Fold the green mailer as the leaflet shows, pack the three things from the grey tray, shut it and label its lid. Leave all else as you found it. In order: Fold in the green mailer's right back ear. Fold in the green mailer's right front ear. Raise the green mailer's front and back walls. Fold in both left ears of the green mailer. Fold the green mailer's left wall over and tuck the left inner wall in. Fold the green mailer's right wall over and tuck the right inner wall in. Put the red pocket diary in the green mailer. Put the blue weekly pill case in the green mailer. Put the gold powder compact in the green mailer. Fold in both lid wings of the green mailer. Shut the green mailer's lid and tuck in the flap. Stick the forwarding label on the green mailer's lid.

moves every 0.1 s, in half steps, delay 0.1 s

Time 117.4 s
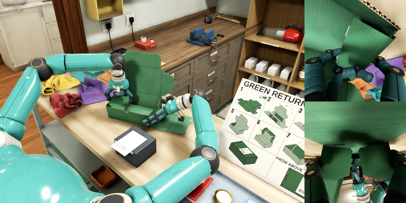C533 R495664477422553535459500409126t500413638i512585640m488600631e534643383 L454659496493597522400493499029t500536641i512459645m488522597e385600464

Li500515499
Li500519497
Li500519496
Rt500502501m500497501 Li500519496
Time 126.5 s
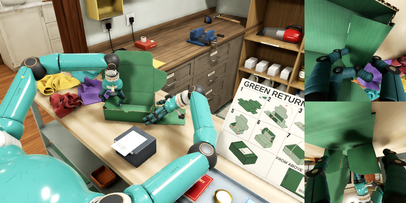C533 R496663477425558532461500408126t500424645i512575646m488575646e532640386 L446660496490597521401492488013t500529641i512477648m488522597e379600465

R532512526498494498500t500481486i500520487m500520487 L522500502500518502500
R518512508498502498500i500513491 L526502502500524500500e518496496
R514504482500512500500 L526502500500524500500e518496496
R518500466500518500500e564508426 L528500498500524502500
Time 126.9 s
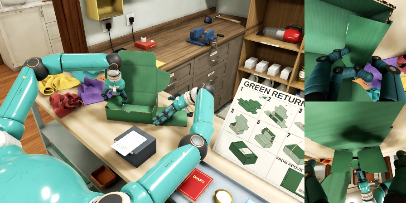C533 R504664480425559531462500407126t500401629i512598632m488598632e527638391 L450660496492597522400492499012t500528641i512477648m488522597e382600464

R514500466500520500500t500500499m500502499e558506428 L528500500500524502500
R512502468500518500500e546508434 L526500502500524502500
R510500468500518500500e538508442 L526500502500524500500
R510500468500518500500e534500442 L526500500500524500500
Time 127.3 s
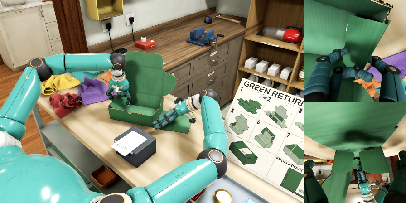C533 R508664473430559541450500414126t500400627i512600630m488600630e539640376 L456660496495597523402492516012t500528641i512477648m488522597e386601464

R508500470500516502500 L524500500502522500500
R504502482500510502500 L514500502502514502500
R502500494 L506500502500506502500
hold
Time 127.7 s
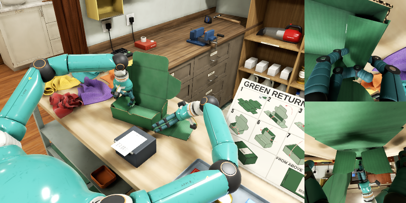C533 R510664468435559549440500420126t500400627i512600630m488600630e545641366 L461660496499597524405492530012t500528641i512476649m488522597e388601464

hold
hold
Lt500506500i500501497
Lt500495498i500499497
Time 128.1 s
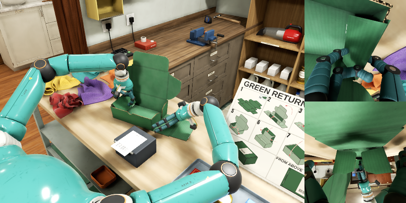C533 R510664468435559549440500420126t500400627i512600630m488600630e545641366 L461660496499597523405492531012t500528641i512476648m488522597e388602464

Li500498497
Lt500494499i500500497
Li500504498
Lt500497499i500509499
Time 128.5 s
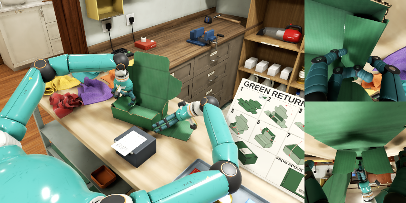C533 R510664468435559549440500420126t500400627i512600630m488600630e545641366 L461660496499597523405491531012t500526640i512473645m488522597e388602464

Li500510501
hold
hold
Li500501500
hold
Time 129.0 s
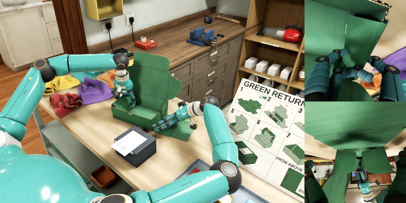C533 R510664468435559549440500420126t500400627i512600630m488600630e545641366 L461660496499597523405492531011t500527641i512477647m488522597e388602464

Lt500496499i500501499
R498502502498498498500 Li500502499
R482510508494484494500 Li500504498
R464520516490472492500 Li500506498
R452522524492476494500
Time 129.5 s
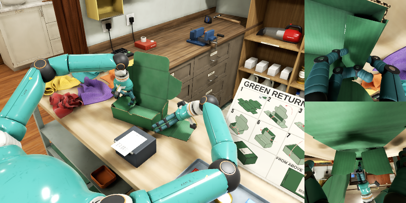C533 R508665468434561544444499417126t500400627i512600630m488600630e543640369 L461660496499597523405491531010t500526641i512475646m488522597e388602464

R454516524496488496500
R472508514
hold
L500500498
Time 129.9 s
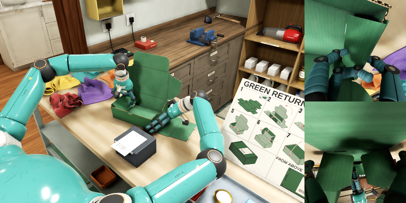C533 R500669472431564534454498411126t500400627i512600630m488601629e537641379 L461660497499597523405491531010t500526641i512476646m488522597e388602464

Rm500498501
Rt500504504i500495503m500499500
R500496500t500511510i500487508m500501500
R502494500502502502500t500511510i500487508m500502499
R502492500t500512509i500489507
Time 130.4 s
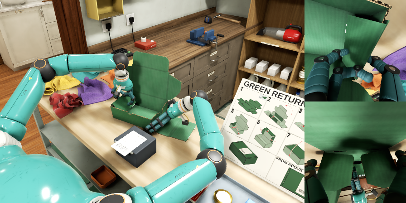C533 R500668472431564534454498411126t500407633i512592635m488602629e537641378 L461660496499597523405491531010t500527641i512477646m488522597e388602464

R502492500502502502500i500492505
R502492500502502502500t500504502i500498501m500496503e504492496
R502494498502502502500m500495504
R500490500504502504500t500503502i500495503m500493505
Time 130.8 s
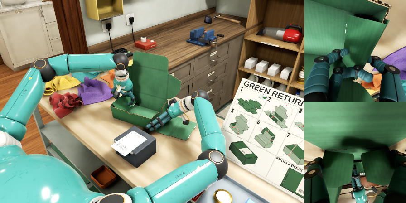C533 R500667472430562536453499412126t500414639i512586639m488601630e538641377 L461660496499597523405491531010t500527641i512477646m488522597e388602464

R498490500504502506500
R498490502504502506500i500495503m500497502 Li500500501
R498490502t500504502i500494503 Li500499502
R496490502504500504500i500493503 Li500499503
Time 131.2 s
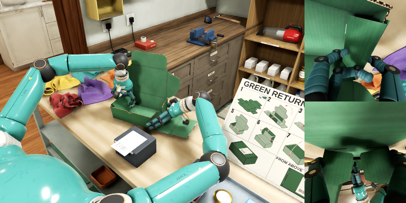C533 R500665472429559539452500412126t500415640i512585640m488597632e539641376 L461659496499597523405491531011t500527641i512477646m488522597e388602464

R496490502504502506500
R496494502t500504502i500493504m500498501 Li500503501
Ri500492504m500496503 Li500505499
Rt500504502i500491504m500495503 Li500506497
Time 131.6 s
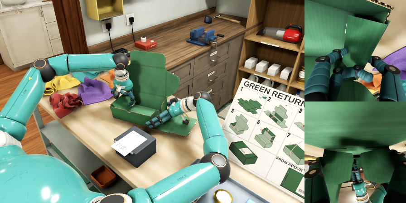C533 R500663472427556540452500413126t500417640i512585640m488596633e539642375 L461659496499597523405491531012t500528641i512476648m488522597e388602464

Rt500504502i500490505
Rt500505503i500490505 Lt500499500i500493500
Rt500506503i500489505m500497502 Li500488502
Rt500507503i500488505m500496502 Li500484502
Rt500508504i500487506m500495503 Lt500499500i500486502
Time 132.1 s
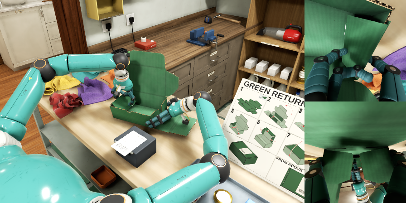C533 R500663472427556540452500412126t500418641i512584641m488593635e539642375 L461659496499597523405491531016t500529642i512471648m488522597e388602464

Rt500508504i500486506m500495503 Li500493501
Rt500509504i500484506m500494503 Li500505500
Rt500511505i500483507m500493504 Li500517498
Rt500511504i500483507m500494503 Li500520497
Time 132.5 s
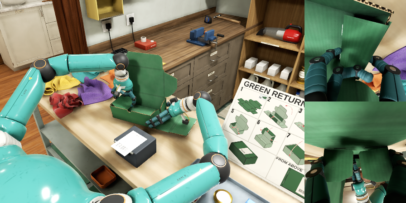C533 R500663472427556540452500412126t500421642i512581642m488589637e539642375 L461660496499597524405491531023t500531642i512460650m488522597e388602464

Rt500510504i500483507 Li500520496
Rt500511504i500481507m500495502 Li500517495
Rt500512504i500479507 Li500509497
Rt500513505i500478508m500496502 Li500497501
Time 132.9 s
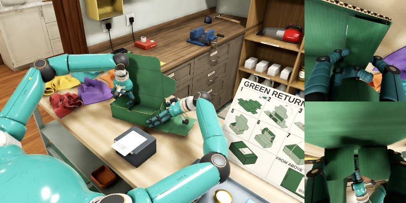C533 R500663472427556540452500412126t500424644i512579643m488584640e539642375 L461660496499597524405491531013t500532642i512482646m488522597e388602464

R498500502500500500500t500514505i500476508m500497502 Li500483504
Rt500514505m500491504
Rt500517505i500475508m500489504
Rt500516505i500479507m500491504 Li500498500
